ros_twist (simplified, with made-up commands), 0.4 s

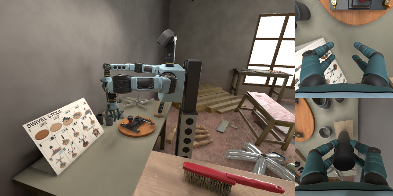R 600 -231 268, 0 0 -100, 94 -34 0, 24, tips 20 -19 130, 19 21 131, -19 22 131, -19 -21 131. L 454 119 161, 0 0 -100, -85 52 0, 46, tips 19 31 131, 19 -31 131, -19 -31 131, -19 31 131. Base. Camera 139 1064 670, 6 -94 -34, -100 -7 2

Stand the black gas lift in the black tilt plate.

right_twist: {linear: {x: -0.105, y: 0.069, z: 0.051}, angular: {x: 0.00, y: 0.00, z: 0.00}}
right_gripper: {position: 0.010}
right_thumb: {thumb_x: 0.000, thumb_y: 0.000, thumb_z: 0.000}
right_index: {index_x: 0.000, index_y: 0.000, index_z: 0.000}
right_middle: {middle_x: 0.000, middle_y: 0.000, middle_z: 0.000}
right_ring: {ring_x: 0.000, ring_y: 0.000, ring_z: 0.000}
left_twist: {linear: {x: 0.000, y: 0.000, z: 0.000}, angular: {x: 0.00, y: 0.00, z: 0.00}}
left_gripper: {position: 0.046}
left_thumb: {thumb_x: 0.000, thumb_y: 0.000, thumb_z: 0.000}
left_index: {index_x: 0.000, index_y: 0.000, index_z: 0.000}
left_middle: {middle_x: 0.000, middle_y: 0.000, middle_z: 0.000}
left_ring: {ring_x: 0.000, ring_y: 0.000, ring_z: 0.000}
cmd_vel: {linear: {x: 0.000, y: 0.000}, angular: {z: 0.000}}
